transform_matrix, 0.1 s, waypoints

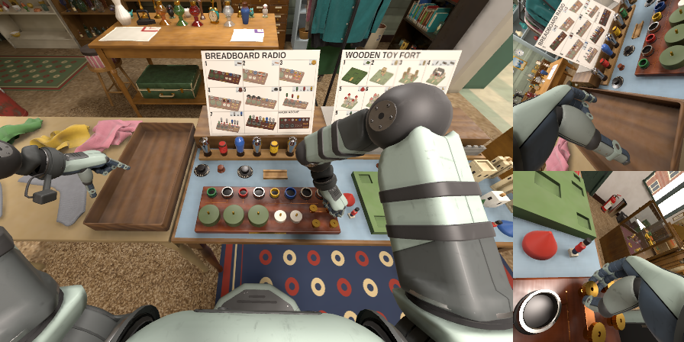R 410 -235 812, 1 0 -100, -73 -68 -1, 16, tips 12 24 104, 20 55 106, 5 51 105, -9 36 47. L 402 387 975, 0 0 -100, -86 50 0, 61, tips 12 11 103, 13 -89 104, 5 -36 62, -9 -34 55. Base. Camera 126 2 1398, 59 1 -80, 2 -100 0
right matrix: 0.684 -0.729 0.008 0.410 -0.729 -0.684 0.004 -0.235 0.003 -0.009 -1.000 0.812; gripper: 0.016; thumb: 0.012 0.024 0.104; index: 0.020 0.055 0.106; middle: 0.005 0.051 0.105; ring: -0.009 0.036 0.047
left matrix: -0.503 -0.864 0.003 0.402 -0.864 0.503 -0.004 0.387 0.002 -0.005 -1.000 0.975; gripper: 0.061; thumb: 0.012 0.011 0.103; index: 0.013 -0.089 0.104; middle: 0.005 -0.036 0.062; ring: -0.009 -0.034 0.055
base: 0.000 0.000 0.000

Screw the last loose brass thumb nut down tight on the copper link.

right matrix: 0.270 -0.963 0.008 0.411 -0.963 -0.270 -0.001 -0.235 0.003 -0.008 -1.000 0.812; gripper: 0.001; thumb: 0.017 0.041 0.098; index: 0.018 0.043 0.102; middle: 0.005 0.045 0.102; ring: -0.009 0.035 0.048
left matrix: -0.511 -0.860 0.003 0.403 -0.859 0.511 -0.008 0.387 0.005 -0.007 -1.000 0.975; index: 0.013 -0.090 0.104
base: 0.000 0.000 -0.001
